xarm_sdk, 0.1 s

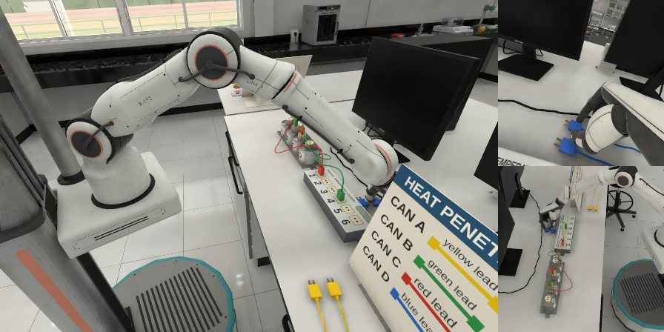R 735 -374 21, 15 31 -94, 89 -46 -1, 8, tips 23 44 176, 23 84 178, 9 62 100, -14 57 90, -30 56 80. Camera 75 -687 590, 42 71 -56, 85 -53 -4
arm.set_servo_cartesian([735.3, -374.2, 20.6, -179.5, -20.2, 62.7])
arm.set_gripper_position(51)
arm.move_thumb(23.2, 43.7, 176.3)
arm.move_index(22.9, 84.3, 177.6)
arm.move_middle(9.2, 61.9, 100.2)
arm.move_ring(-13.8, 57.0, 89.5)
arm.move_little(-29.6, 55.6, 80.3)

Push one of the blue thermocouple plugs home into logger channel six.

arm.set_servo_cartesian([736.6, -372.1, 16.6, -179.9, -20.2, 62.9])
arm.set_gripper_position(0)
arm.move_thumb(23.1, 61.8, 171.6)
arm.move_index(25.4, 69.3, 172.9)
arm.move_middle(9.2, 61.9, 96.2)
arm.move_ring(-13.8, 57.0, 85.5)
arm.move_little(-28.7, 56.4, 77.2)
